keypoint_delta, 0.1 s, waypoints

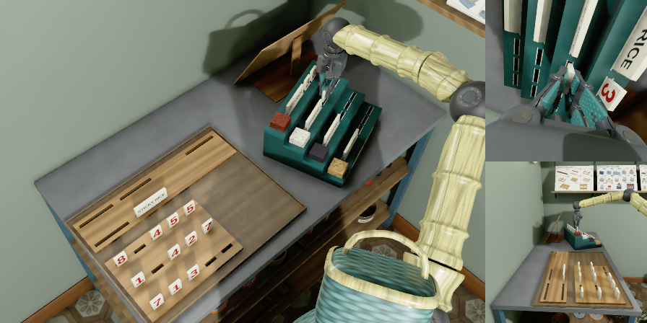R 275 1187 1204, 0 100 0, -88 0 48, 8. Base. Camera 1337, 0 80 60, 100 0 0

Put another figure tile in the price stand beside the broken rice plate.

R500508500494500504508500496 B500500499
